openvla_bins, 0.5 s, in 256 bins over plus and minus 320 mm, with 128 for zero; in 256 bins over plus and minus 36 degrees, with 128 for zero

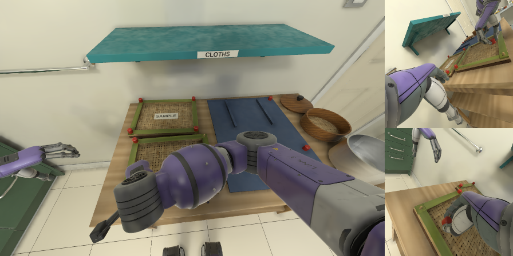R -156 184 416, 1 64 77, -55 -64 54, 14, tips 15 33 124, 24 62 126, 7 61 125, -10 43 56. L -453 132 448, 24 42 88, -65 74 -17, 92, tips 15 7 125, 21 -100 126, 4 -100 125, -12 -101 122. Base. Head -5 50. Camera 516, 0 -64 -77

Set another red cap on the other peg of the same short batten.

102 139 125 128 115 113 2 128 128 128 128 128 128 128 128 128 128 128 128 128 128 128 128 128 128 245 128 128 128 128 128 128 128 128 128 128 128 128 128 128 128 128 128
